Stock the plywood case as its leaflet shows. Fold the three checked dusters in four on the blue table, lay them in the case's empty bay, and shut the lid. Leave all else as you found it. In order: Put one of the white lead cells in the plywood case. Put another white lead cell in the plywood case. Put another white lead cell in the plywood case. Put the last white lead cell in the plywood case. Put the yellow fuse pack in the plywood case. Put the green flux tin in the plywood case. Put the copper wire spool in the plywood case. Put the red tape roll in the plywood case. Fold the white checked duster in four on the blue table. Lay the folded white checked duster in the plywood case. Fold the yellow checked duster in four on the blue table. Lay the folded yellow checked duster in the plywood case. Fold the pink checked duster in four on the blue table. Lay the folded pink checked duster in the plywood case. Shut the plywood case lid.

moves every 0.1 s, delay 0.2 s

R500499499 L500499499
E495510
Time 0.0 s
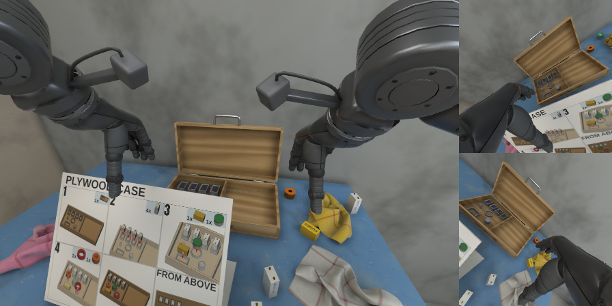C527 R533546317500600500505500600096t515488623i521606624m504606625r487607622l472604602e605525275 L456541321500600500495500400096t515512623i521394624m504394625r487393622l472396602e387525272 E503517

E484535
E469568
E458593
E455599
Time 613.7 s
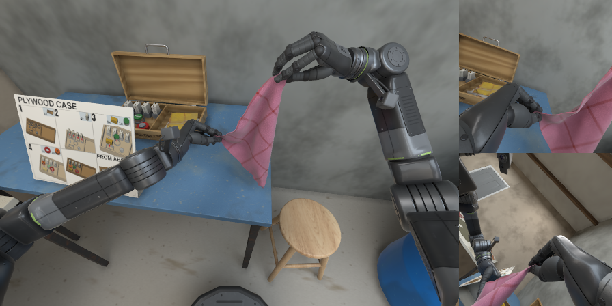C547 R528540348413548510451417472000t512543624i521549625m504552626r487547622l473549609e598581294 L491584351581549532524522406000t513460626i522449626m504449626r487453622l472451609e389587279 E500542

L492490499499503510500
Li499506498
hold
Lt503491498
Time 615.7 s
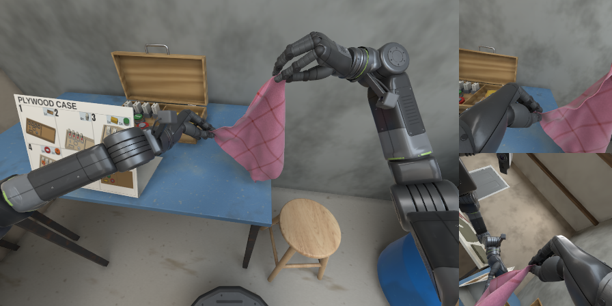C547 R528540348413548510451417472000t512543624i521549625m504552626r487547622l473549609e598581294 L487581351573562528516524404000t513460626i522448626m504449626r487453622l472451609e385575282 E500542

hold
hold
hold
hold
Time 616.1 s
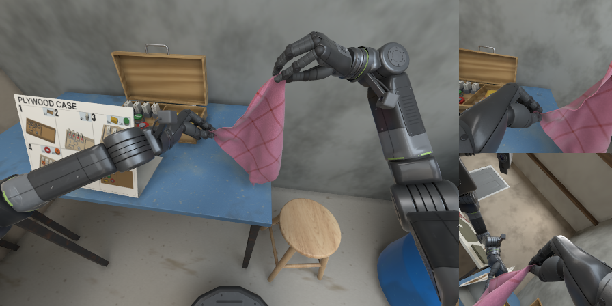C547 R528540348413548510451417472000t512543624i521549625m504552626r487547622l473549609e598581294 L487581351573562528516524404000t513460626i522448626m504449626r487453622l472451609e385575282 E500542

hold
hold
hold
hold
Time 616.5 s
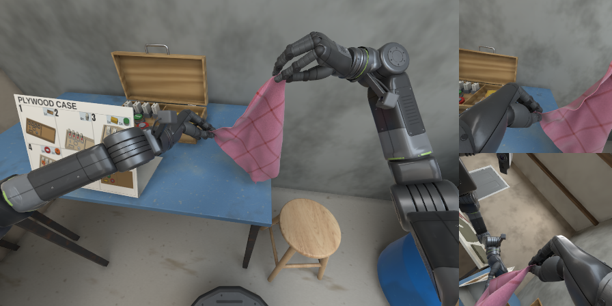C547 R528540348413548510451417472000t512543624i521549625m504552626r487547622l473549609e598581294 L487581351573562528516524404000t513460626i522448626m504449626r487453622l472451609e385575282 E500542

hold
hold
hold
hold
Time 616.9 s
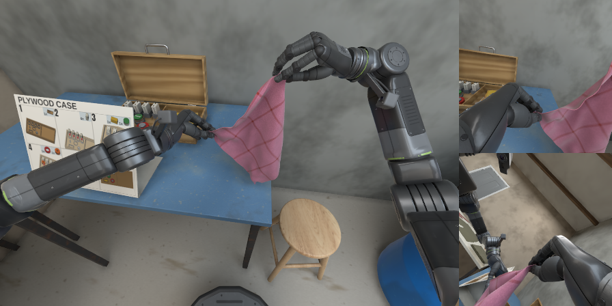C547 R528540348413548510451417472000t512543624i521549625m504552626r487547622l473549609e598581294 L487581351573562528516524404000t513460626i522448626m504449626r487453622l472451609e385575282 E500542

hold
hold
hold
hold
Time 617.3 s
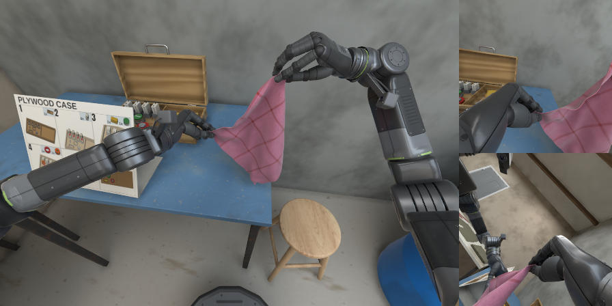C547 R528540348413548510451417472000t512543624i521549625m504552626r487547622l473549609e598581294 L487581351573562528516524404000t513460626i522448626m504449626r487453622l472451609e385575282 E500542

hold
hold
hold
hold
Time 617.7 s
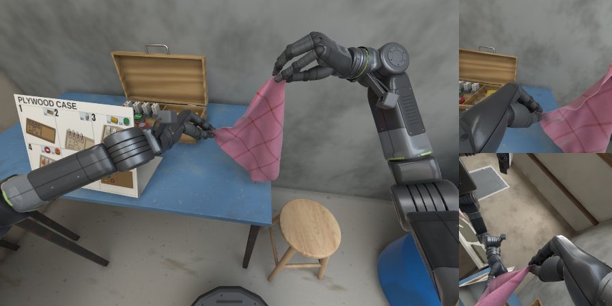C547 R528540348413548510451417472000t512543624i521549625m504552626r487547622l473549609e598581294 L487581351573562528516524404000t513460626i522448626m504449626r487453622l472451609e385575282 E500542

R505505498501503503500 L499492500500502507500
R509511497502506505500 L498486501499504514500t503486496i499508497m501504498
R512515497503508507500t505520492 L498481501499505518500t504480493i499512496m501505497
R512514497503508507500 L498483500499505518500t504476491i498514495m501506497e506468515
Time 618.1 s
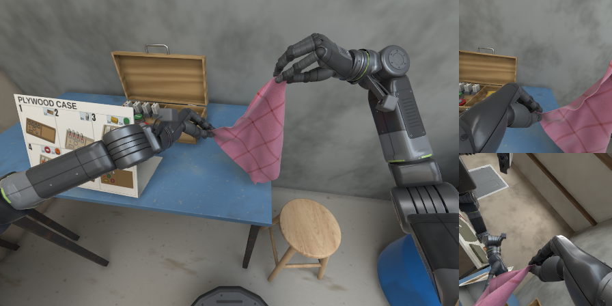C547 R529541348412546512452416473000t512543624i521549625m504552626r487547622l473549609e598582293 L486579351570566527513525404000t513460626i522448626m504449626r487453622l472451609e385574282 E500542

R512515497502508507500 L498483500499505518500e506469514
R511515496502508507500 L498483500499505518500m500507497
R511515496502508508500 L498482500499505518500
R511516496502508507500t505519492e504521477 L499483500499505518500
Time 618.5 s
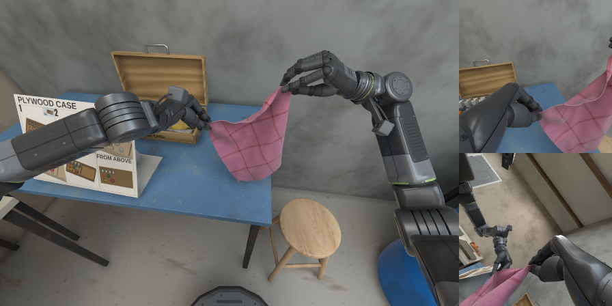C547 R533547348410537524457413475000t512543624i521550625m504552626r487547622l473549609e601591285 L485574352553582521500525403000t512458625i521449626m504449626r487453622l472451609e387562288 E500542

R510517497502508507500e502520477 L500483501499504518500
R510517496502508507500 L501483501499505518500
R509517496503507507500 L502483500499505518500
R509518496503508507500 L501484500498505518500
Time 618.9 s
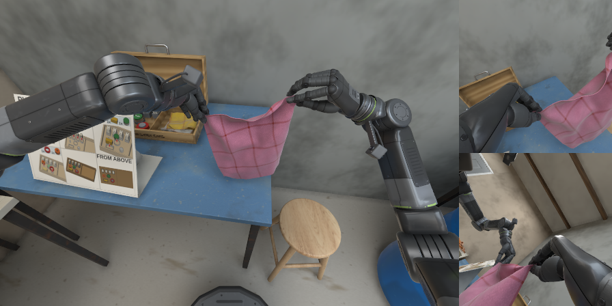C547 R538553347410527535464410477000t512543624i521550625m504552626r487547622l473549609e603600276 L484568352533593517488522403000t512458625i521449626m503449626r487453622l472451609e392551294 E500542

R509518496502508507500 L501484501499504518500
R509518496502508507500 L501485501499504517500
R506511497 L501490500499503511500
hold
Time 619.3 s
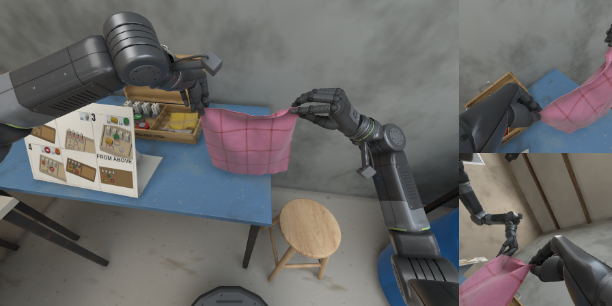C547 R542561346413517545470407478000t512543624i521550625m504552626r487547622l473549609e600609267 L483562353510599514477516404000t512458625i521448626m503449626r487453622l472451609e399542298 E500542

hold
L499499499
hold
hold
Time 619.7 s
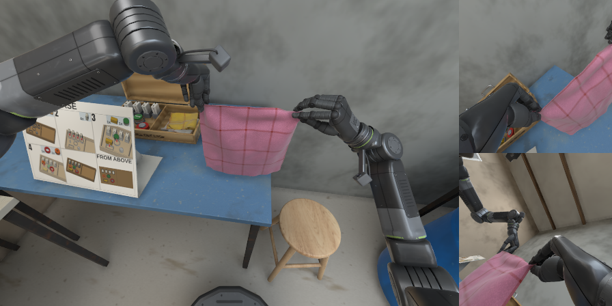C547 R543563346413515548472407478000t512543624i521550625m504552626r487547622l473549609e598612264 L483561353503599513474513404000t512458625i521448626m503449626r487453622l472451609e402538300 E500542

hold
hold
hold
hold
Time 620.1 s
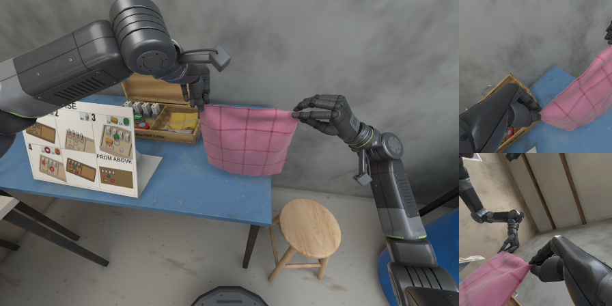C547 R543563346413515548472407478000t512543624i521550625m504552626r487547622l473549609e598612264 L483560353503599513474513404000t512458625i521448626m503449626r487453622l472451609e402538300 E500542

hold
hold
hold
hold
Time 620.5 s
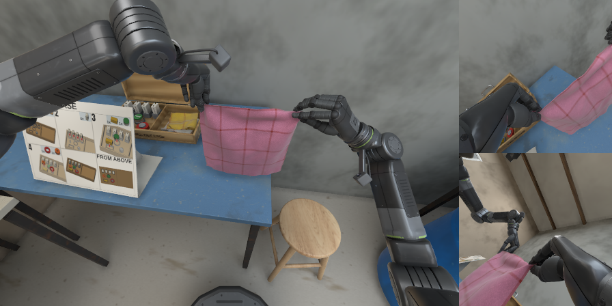C547 R543563346413515548472407478000t512543624i521550625m504552626r487547622l473549609e598612264 L483560353503599513474513404000t512458625i521448626m503449626r487453622l472451609e402538300 E500542

hold
hold
hold
hold
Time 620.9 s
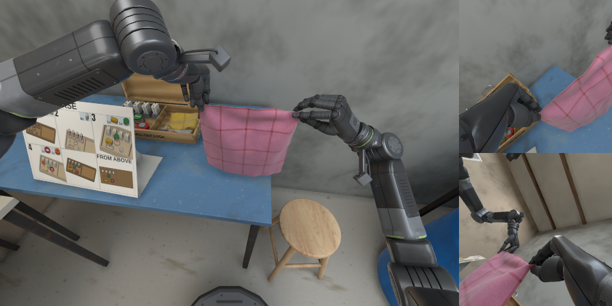C547 R543563346413515548472407478000t512543624i521550625m504552626r487547622l473549609e598612264 L483560353503599513474513404000t512458625i521448626m503449626r487453622l472451609e402538300 E500542

hold
hold
hold
R499510496 L499511497
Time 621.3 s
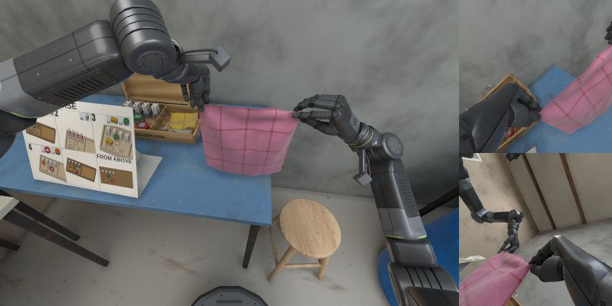C547 R543563346413515548472407478000t512543624i521550625m504552626r487547622l473549609e598612264 L483560353503599513474513404000t512458625i521448626m503449626r487453622l472451609e402538300 E500542

R498522494e497509487 L498523494e494509498
R498529490e496512482 L498530490
R497526487e496511481 L497526486500499500500
R497522482e496511478 L497522482499498500500
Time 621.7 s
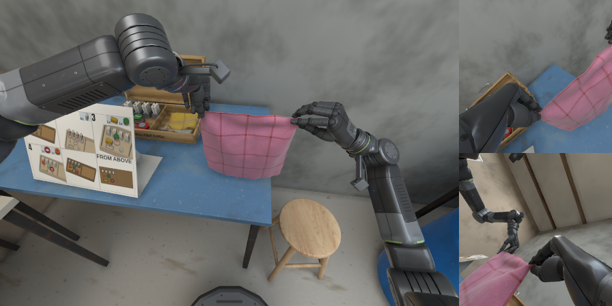C547 R543568345413515548472407478000t512543624i521550625m504552626r487547622l473549609e597614262 L483566351503599513474513404000t512458625i521448626m503449626r487453622l472451609e401540300 E500542

R496520478500500500500e497510475 L496520477498497501500
R496518474e498510472 L496517475498496501500
R496516472e498509470 L496516472498496501500
R496515471e498508470 L496515471498496500500
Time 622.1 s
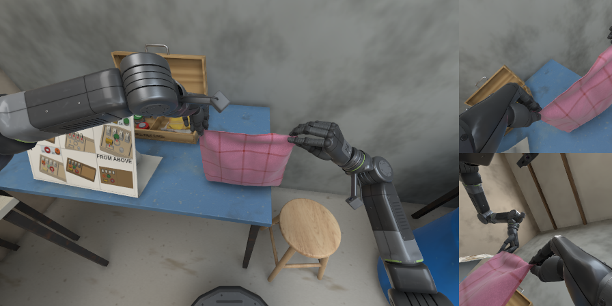C547 R541577338413515548472407478000t512543624i521550625m504552626r487547622l473549609e596618253 L482576344502599511477512403000t512458625i521448626m503449626r487453622l472451609e398544298 E500542

R495514472e498507470 L496514472497497500500
R495516472e497506470 L496516473497497501500
R496517475 L496517475497497501500
R497521478 L497521478498497501500
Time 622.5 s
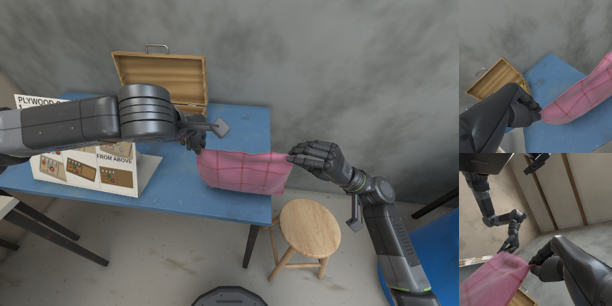C546 R540584327414515548472407478000t512543624i521550625m504552626r487547622l473549609e595621241 L481582334502600509482509402000t512458625i521448626m503449626r487453622l472451609e396546297 E500542

R497524482 L497524482498497500500
R497527485 L498528485498497500500
R498528487 L498528487498497500500
R498530487e493502484 L498530487498498501500
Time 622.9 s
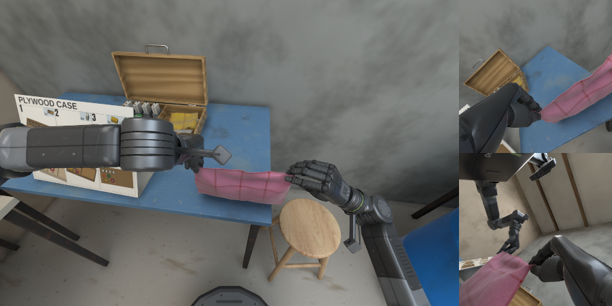C546 R539593319413515548472407478000t512543624i521550625m504552626r487547622l473549609e593624231 L479591325501600506486506401000t512458625i521448626m503449626r487453622l472451609e396550297 E500542

R498528488e495501486 L498527489498498500500
R498518492 L499518492
hold
hold
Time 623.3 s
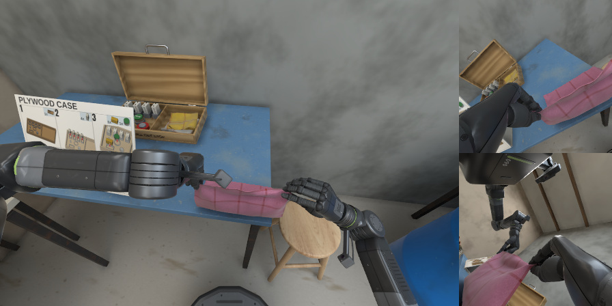C546 R538604314413515548472407478000t512543624i521550625m504552626r487547622l473549609e589625224 L479602321501600503489503401000t512458625i521448626m503449626r487453622l472451609e396557297 E500542

hold
hold
hold
R500500501 L499499501
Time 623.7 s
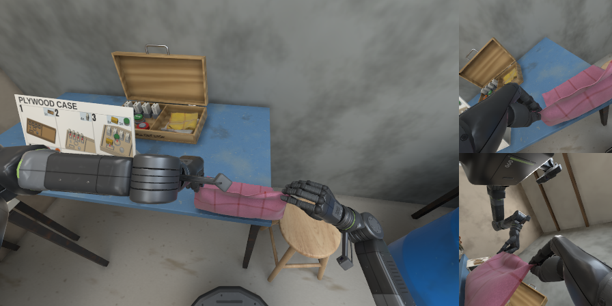C546 R538605314413515548472407478000t512543624i521550625m504552626r487547622l473549609e589625224 L479603320501600503489503401000t512458625i521448626m503449626r487453622l472451609e396558297 E500542

R501500501
hold
hold
hold
hold
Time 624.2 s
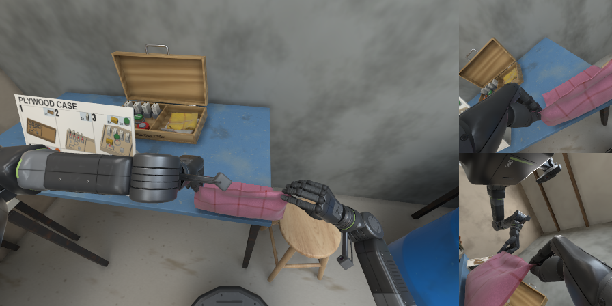C546 R538605314413515548472407478000t512543624i521550625m504552626r487547622l473549609e589625224 L479603321501600503489503401000t512458625i521448626m503449626r487453622l472451609e396558297 E500542

hold
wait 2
R500507503 L500508506497499501500
R501515507499500500500 L501515511495499501500
R501519510498500501500 L502521515493498501500
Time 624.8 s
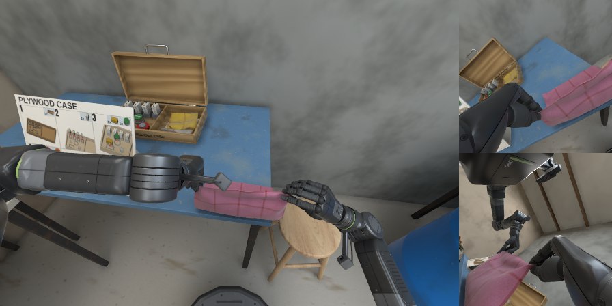C546 R538605314413515548472407478000t512543624i521550625m504552626r487547622l473549609e589625224 L479603321501600503489503401000t512458625i521448626m503449626r487453622l472451609e396558297 E500542

R501519511498500500500 L501520515493498501500e505505503
R501519510498500500500 L501520515492498500500
R501518511497500500500 L502518515492498500500
R501517512496500500500 L502518516491498500500
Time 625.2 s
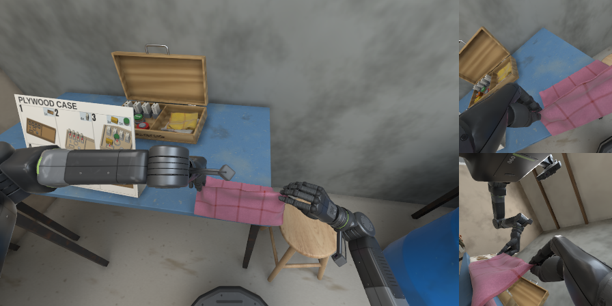C546 R539613317413515547472406480000t512543624i521550625m504552626r487547622l473549609e587626227 L479611326499600494492493401000t512458625i521448626m503449626r487453622l472451609e398561298 E500542

R502516514495501500500 L502517517491497501500
R502516515494501501500 L502517518491497501500
R502516516494500501500e501500515 L503517518490497500500
R502516516494500501500e501499516 L502517518490497500500
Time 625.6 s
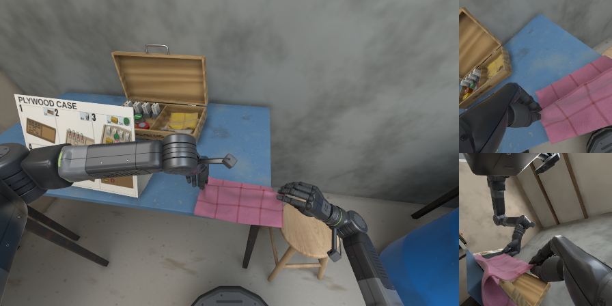C546 R540620323413517547473405485000t512543624i521550625m504552626r487547622l473549609e586627231 L480618332499598481495481402000t512458625i521448626m503449626r487453622l472451609e401563299 E500542

R503515515494500500500 L501517518490497500500
R502515515493500500500 L502517518491497500500
R502515516492500501500 L502517518491497500500
R502515516492500501500 L502517517491497500500
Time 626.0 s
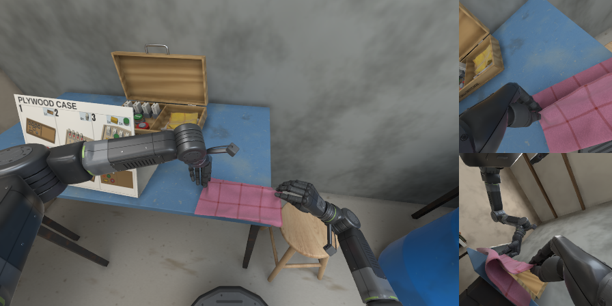C546 R540627329413520545474404493000t512543624i521550626m504551626r487547622l473549609e586627237 L481625339499594467499467406000t512458625i521448626m503449626r487453622l472451609e406566302 E500542

R502514515492501501500 L501516516491497500500
R501508509 L500510510494498500500
L500503504
hold
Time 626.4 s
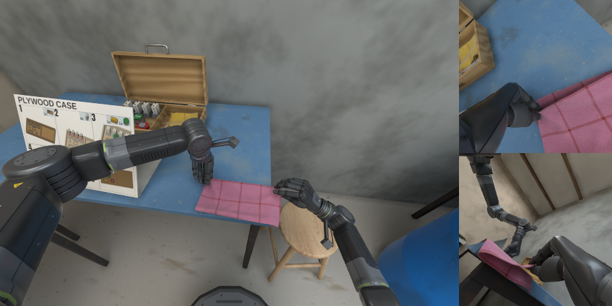C547 R541633335413523543476403504000t512543624i521550626m504551626r487547622l473549609e584626243 L482632345501589455503455411000t512457625i521448626m503449626r487453622l472451609e413569304 E500542

hold
hold
hold
Ri499489496 L500498500t505479492
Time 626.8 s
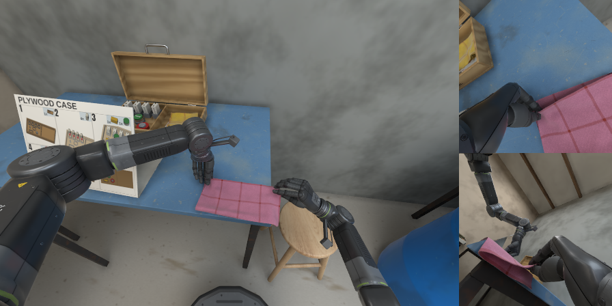C546 R541633335413524543476403504000t512543624i521550626m504551626r487547622l473549609e584626244 L482632346501589454503454411000t512457625i521448626m503449626r487453622l472451609e414569305 E500542

R500497499t504512495i500495498m500498498r500504500l499504500 L500497500t504486495i499508497m501503498r500496500l500496500
R500496499t503498499i500507501m500506499r500507500l499509501 L500496500t503500498i500496500m501495498r500490501l499491501
R500496499t503489500i500512500m500511500r499517502l498515500 Lt503510499i500491499m501489499r500487501l499485501
R499497499t503489501i500514501m500511500r500513500l500510500 Lt503512500i500489500r501492500l500489500
Rt502490500i500512499m500507500l501505499 L499498499t501511500i500492499r500493499l501495499
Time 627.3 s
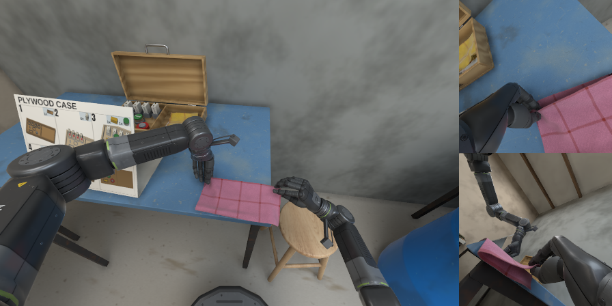C547 R541633335413524543476403504000t512540624i521552626m504555625r487553622l472555610e584626244 L482632346501589454503454411000t513458624i521445626m504445625r487446622l472444610e414569305 E500542

Rt500496500i500504499m500502500l501504500 Lt500504500i500497500r500496499l501498499
Rt500499500 Li500501500
Li500501500
hold
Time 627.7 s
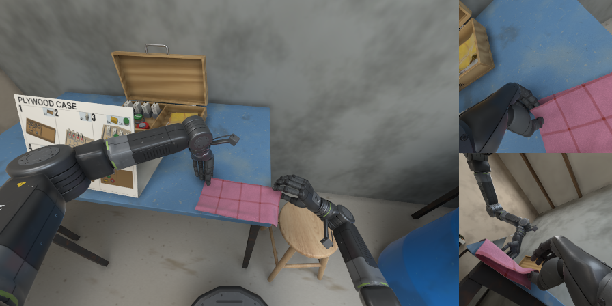C547 R541632335413524543476403504019t515530624i521564625m504564625r487564622l472565609e584626244 L482631346501589454503454411017t515469624i521437625m504437625r487438622l472436609e414569305 E500542

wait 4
L500499498
hold
hold
hold
R503499498 L499498505
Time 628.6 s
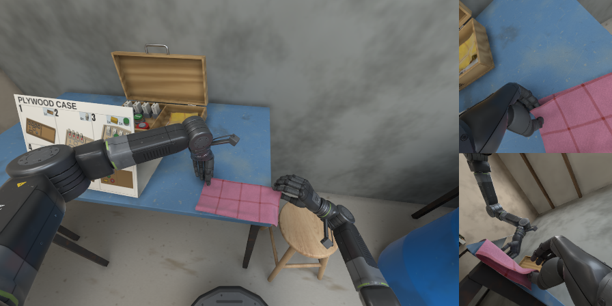C547 R541632335413524543476403504019t515530624i521564625m504564625r487564622l472566610e584626244 L482631346501589454503454411017t515469624i521438625m504437625r487437621l472435609e414569305 E500542

R506499498 L498496511e504495503
R509499497 L498495514e506494504
R509499498 L498495514
R509500497 L497495513
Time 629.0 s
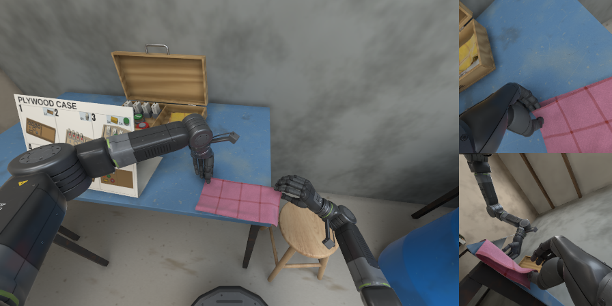C547 R543632335413524543476403504019t515530624i521564625m504564625r487564622l472566610e585626243 L482631348501589454503454411017t515469624i521438625m504437625r487437621l472435609e415568305 E500542

R508500497 L496492511
R509500496499499500500 L493488509502500500500
R509500495498500500500 L491485506504500500500
R509501494497500500500 L487481504506499500500
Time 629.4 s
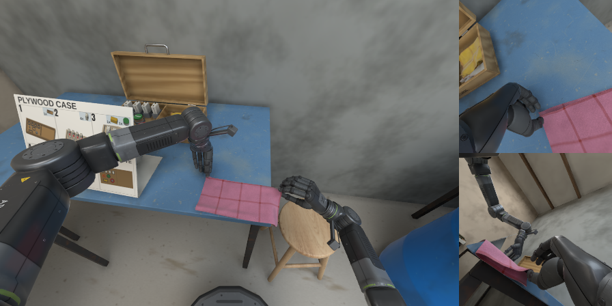C547 R546633334413524543476403504019t515530624i521564625m504564625r487564622l472566610e586625243 L480629354501589454503454411017t515469624i521438625m504437625r487437621l472435609e417567306 E500542

R509501494496500500500 L486479502507499500500
R509501494496500501500 L484477502507499500500
R509501494497500501500 L486478501506499500500
R506500496 L491485500
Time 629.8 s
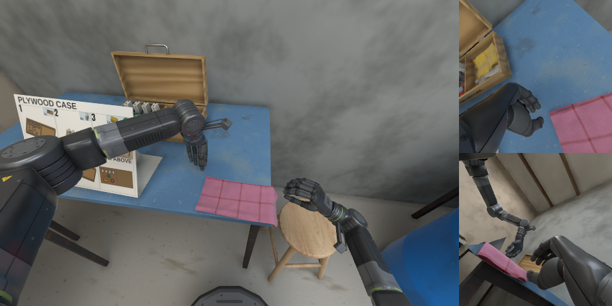C547 R550633332413525542476403509019t515530624i521564625m504564625r487564622l472566610e588625241 L476622356501592462504462408017t515469624i521438625m504437625r487437621l472435609e412564305 E500542

R503499498499500500500e505498499
R500499499
hold
hold
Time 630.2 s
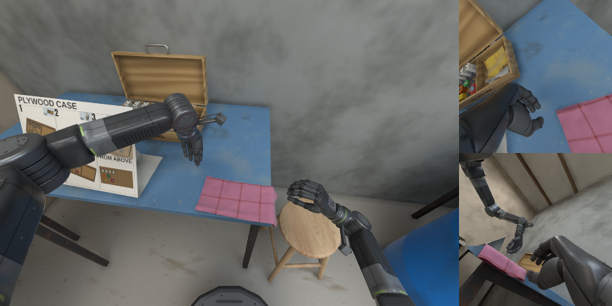C547 R553634331412526541477403511019t515530624i521564625m504564625r487564622l472566610e590624240 L473617356502594465505465406017t515469624i521438625m504437625r487437621l472435609e408561304 E500542

L499499499
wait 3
R498500497t500499500i500501500m500501500r500501500l500501500 L489494490502500500500
R498502494t500493500i500506500m500507500r500507500l500507500 L479490481504500500500e473493486
R497503492t500488500i500512500m500512500r500510500l501511500 L471487475505500500500
